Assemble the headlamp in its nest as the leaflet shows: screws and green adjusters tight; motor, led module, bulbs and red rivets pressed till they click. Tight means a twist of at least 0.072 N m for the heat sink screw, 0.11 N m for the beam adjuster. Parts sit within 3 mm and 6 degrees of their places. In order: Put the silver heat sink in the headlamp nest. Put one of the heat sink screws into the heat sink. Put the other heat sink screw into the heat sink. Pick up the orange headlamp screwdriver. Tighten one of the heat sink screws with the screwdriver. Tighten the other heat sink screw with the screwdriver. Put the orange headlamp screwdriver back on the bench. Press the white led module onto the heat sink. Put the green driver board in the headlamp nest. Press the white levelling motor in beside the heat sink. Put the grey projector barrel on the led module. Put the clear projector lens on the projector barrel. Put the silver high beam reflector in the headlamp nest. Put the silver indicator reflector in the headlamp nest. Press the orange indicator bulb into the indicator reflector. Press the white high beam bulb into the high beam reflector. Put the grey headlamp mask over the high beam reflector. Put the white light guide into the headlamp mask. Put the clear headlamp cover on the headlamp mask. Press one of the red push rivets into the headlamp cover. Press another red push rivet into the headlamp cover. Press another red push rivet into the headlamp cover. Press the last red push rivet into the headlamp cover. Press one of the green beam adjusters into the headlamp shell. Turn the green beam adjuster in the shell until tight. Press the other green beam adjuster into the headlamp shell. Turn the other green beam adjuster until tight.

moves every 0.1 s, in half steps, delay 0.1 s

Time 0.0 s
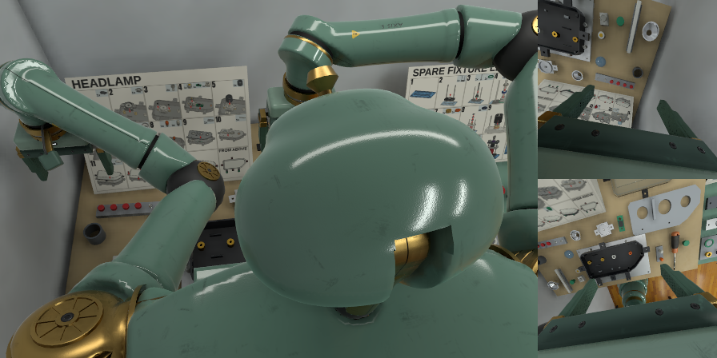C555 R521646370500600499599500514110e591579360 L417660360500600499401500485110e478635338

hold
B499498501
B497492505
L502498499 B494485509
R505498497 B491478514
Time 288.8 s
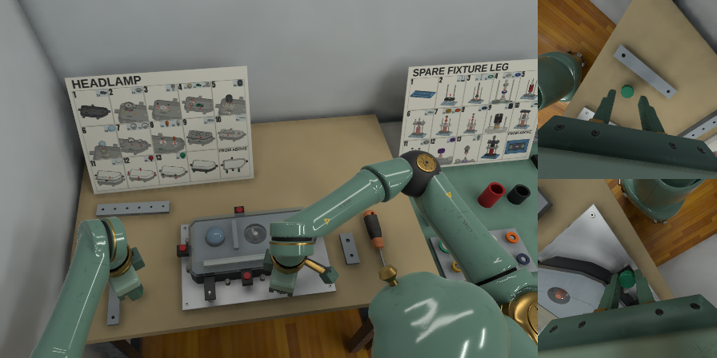C555 R519713328501600500468500405025e581657365 L438713325500600500446500584040e435664253

R501500498500616500500
R501500498499614502500e499534504
R501500498499614502500
R501500498498614501500
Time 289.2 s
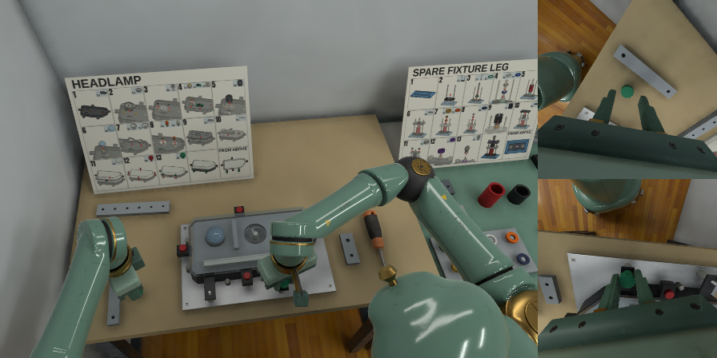C555 R519713328501600500407500464025e580662365 L438713325500600500446500584040e435664253

R500500500498614501500
R500500500499616502500
R500500500499616502500
R500500500499616502500e497540497
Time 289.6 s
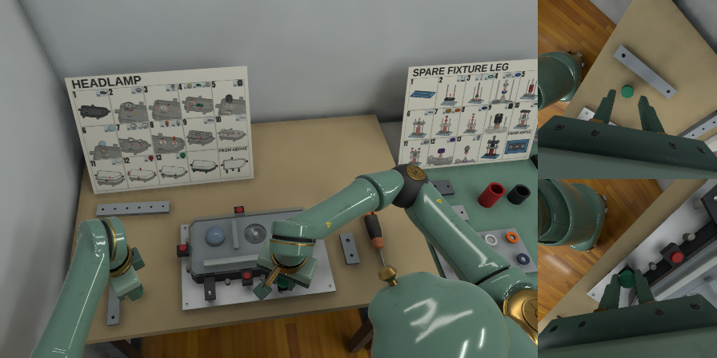C555 R519713328500600500412500548025e580668365 L438713325500600500446500584040e435664253

R500500500499614502500
R500500500499602502500
R500500500499564502500
hold
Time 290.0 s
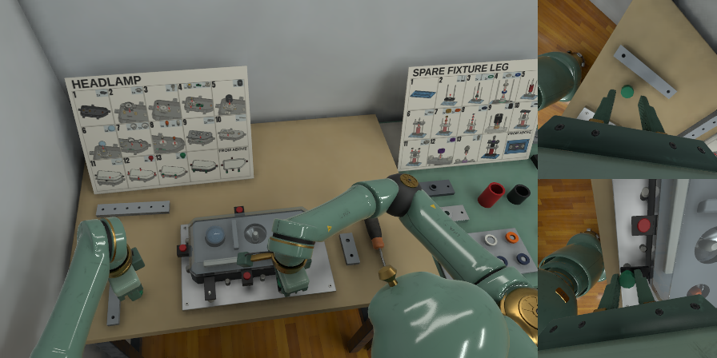C555 R519713328500600500472500596025e579676364 L438713325500600500446500584040e435664253

hold
R500498500499498502514
R500498500499500502510
hold
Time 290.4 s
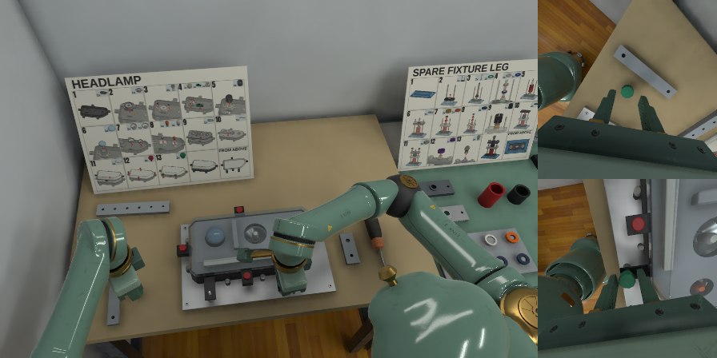C555 R519713329500600500476500597039e579677364 L438713325500600500446500584040e435664253

R501500498500468500500
R501500498502420501500
R501500498502392501500
R502498499501386498500
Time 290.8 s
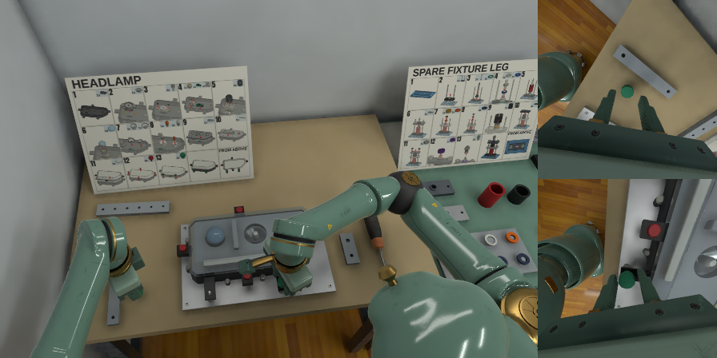C555 R519713329499600500440500580035e579674365 L438713325500600500446500584040e435664253

R502498499501386498500
R501498498500384500500e504474501
R501498498500386500500
R500500500502382501500
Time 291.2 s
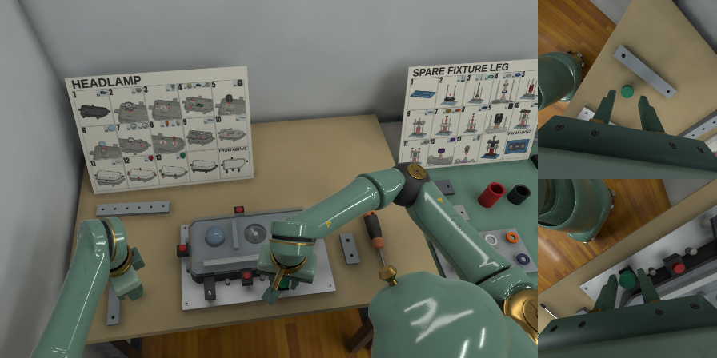C555 R519713328501600499400501506035e580667365 L438713325500600500446500584040e435664253

R500500500502384501500
R502498501500384500500
R502498499500384500500
R501498498500384500500
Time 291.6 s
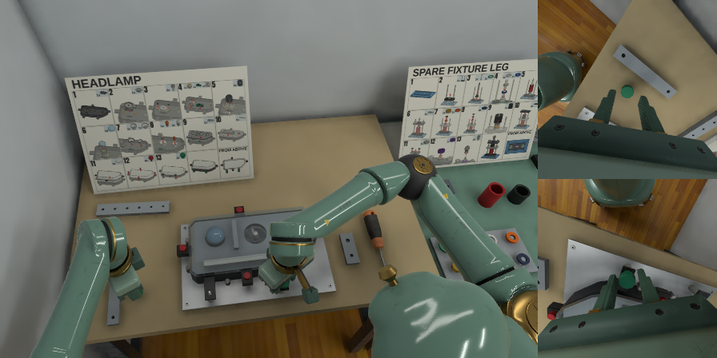C555 R519713329501600500432500427035e581660365 L438713325500600500446500584040e435664253

R501498498500384500500e502480499
R500498500500384500500
R502500501500386500500
R501498498500384500500
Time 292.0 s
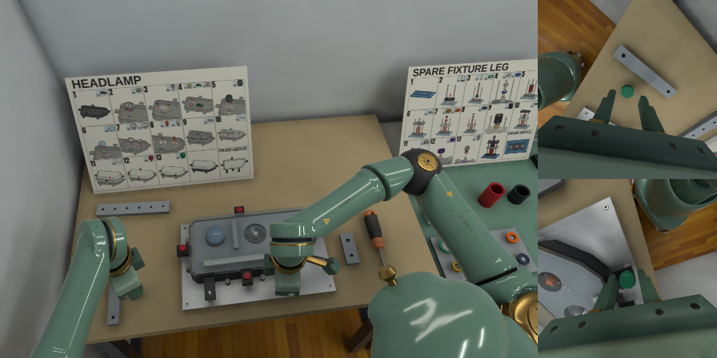C555 R519713329501600500512500401035e581655365 L438713325500600500446500584040e435664253

R501498498502382501500
R500498500502384501500
R500500500500386500500
R501498498501384498500
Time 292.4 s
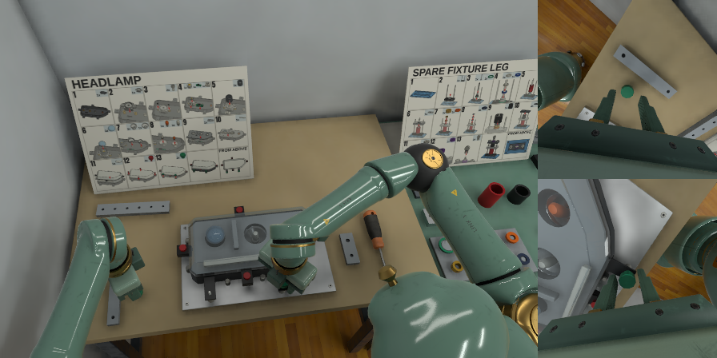C555 R519713329500600501584500446035e581650364 L438713325500600500446500584040e435664253

R501498498501412498500e499494498
R501498498500462500500
hold
hold
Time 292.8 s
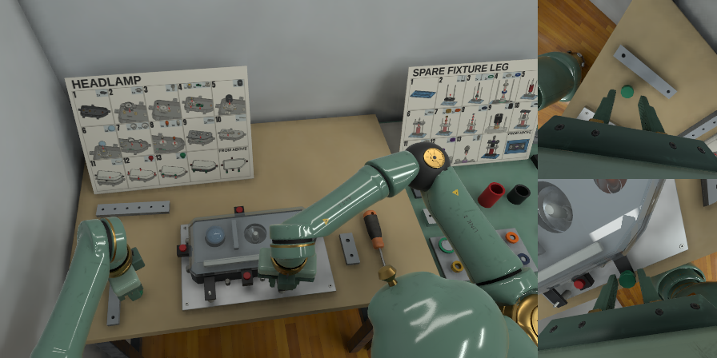C555 R519713328500600501600500494035e581648363 L438713325500600500446500584040e435664253

R500498500500502500479
hold
hold
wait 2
R500500500500528500500
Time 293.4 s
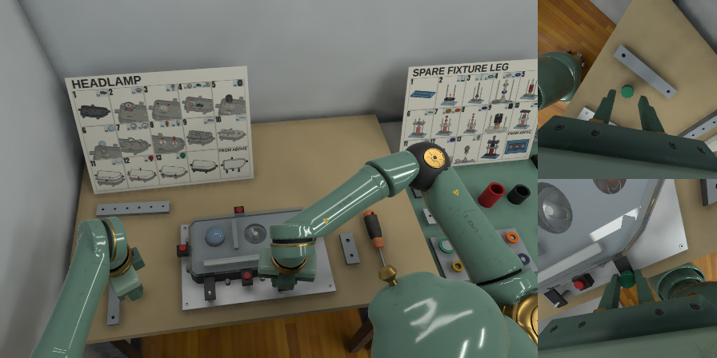C555 R519713328500600500600500493025e581648363 L438713325500600500446500584040e435664253

R500500500500570500500
R500500500499598502500
R500500500499604502500
R502500501499606502500
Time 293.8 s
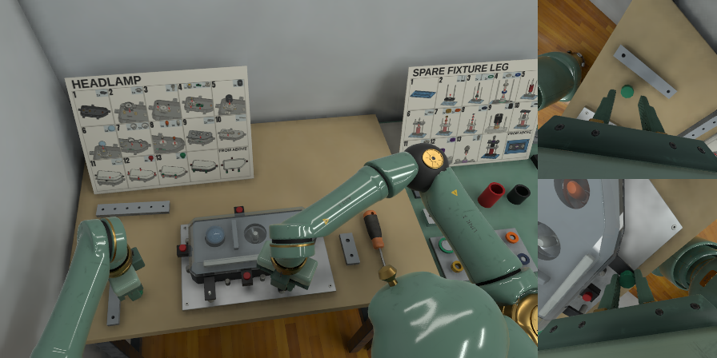C555 R519713329500600501587500451025e581650363 L438713325500600500446500584040e435664253

R502500501499606502500
R502500499499608502500
R502500499500606500500
R501500498500604500500e497526503
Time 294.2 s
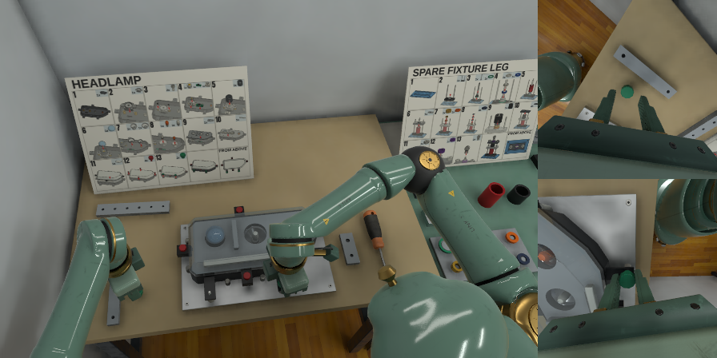C555 R519713329501600500515500401025e581654364 L438713325500600500446500584040e435664253

R501500498499604502500
R501500498499596502500
R502500499500580500500
R501500498498572499500
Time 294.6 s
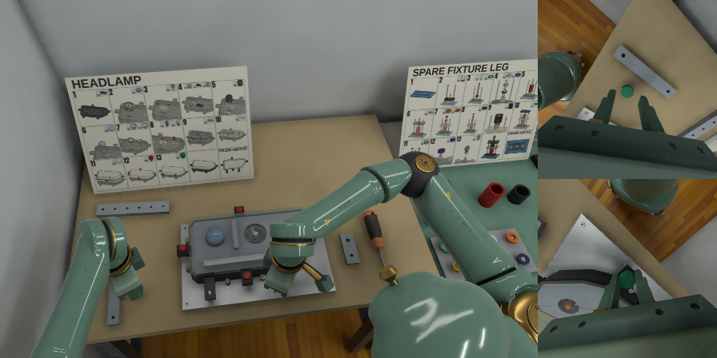C555 R519713329501600500451501413025e581658365 L438713325500600500446500584040e435664253

R501500498498570501500
R501500498499568502500
R501500498499568502500
R501500498498568501500
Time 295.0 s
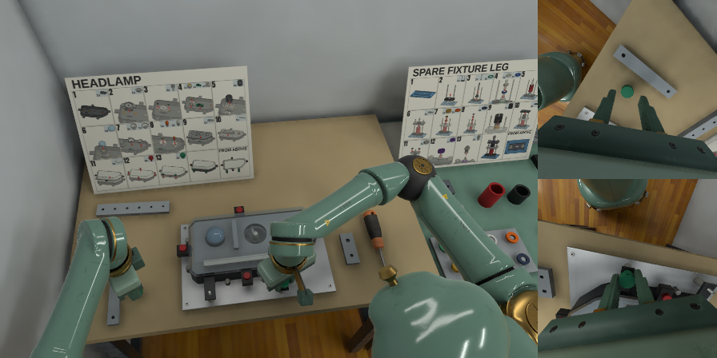C555 R519713329501600500413501451025e580661365 L438713325500600500446500584040e435664253

R501500498498568501500
R501498498500498500500
hold
hold
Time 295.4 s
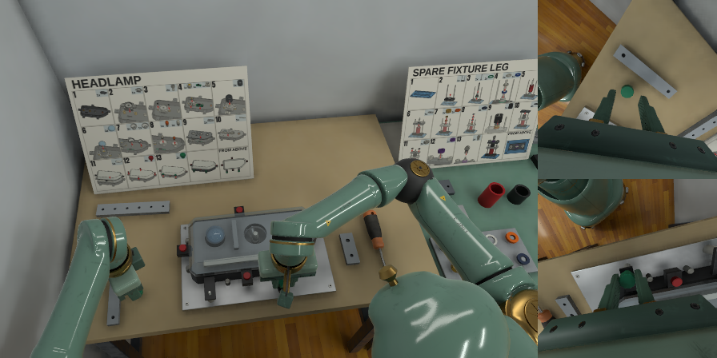C555 R519713329501600499402500480025e580663365 L438713325500600500446500584040e435664253

hold
hold
R501500498500508500500 L502512501
R499500498500518500500 L504526501
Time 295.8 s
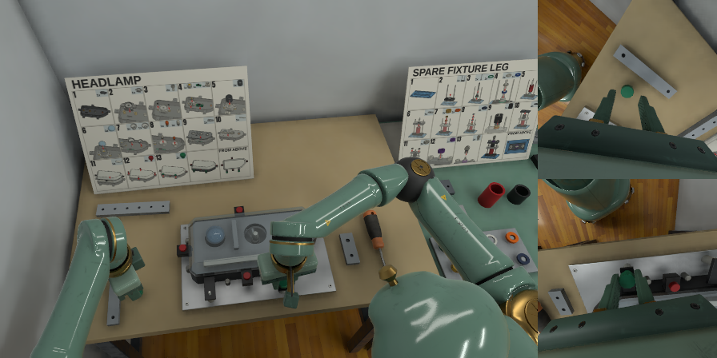C555 R519713328500600499403500476025e580663365 L438714325500600500446500584040e435664253

R499500498500522500500 L504536501
R499500498500522500500 L504536501
R498500499500514500500 L502530501
R500500500 L500520500
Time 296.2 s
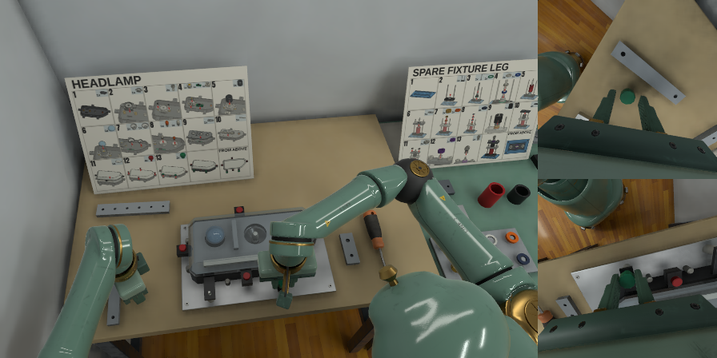C555 R519713328501600499401500489025e580664365 L439721326500600500446500584040e435667253

L500510500
hold
hold
R500500500500512500500
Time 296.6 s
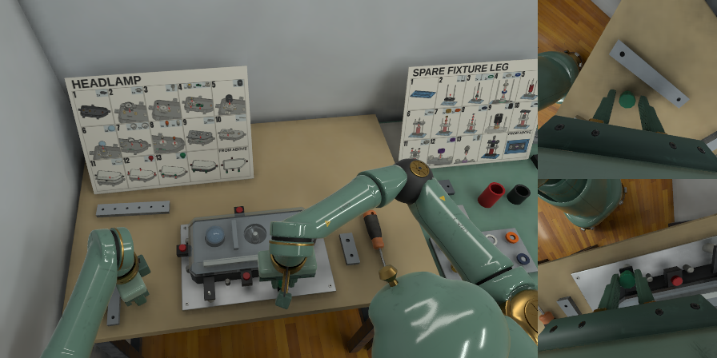C555 R519713328500600499401500489025e580664365 L438723326500600500446500584040e435668253

R500500500500522500500
R501500498500524500500
R501500498500524500500
R501500498500516500500
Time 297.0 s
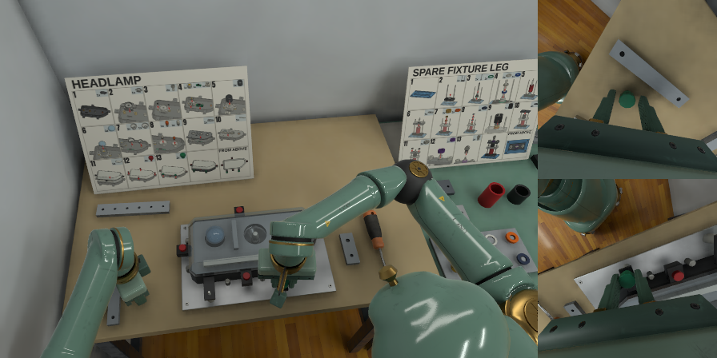C555 R519713328501600499400501502025e580665365 L438723326500600500446500584040e435668253

R500500500500508500500
hold
hold
R500500500500504500514 L501498498500500500460
R500500500500504500511
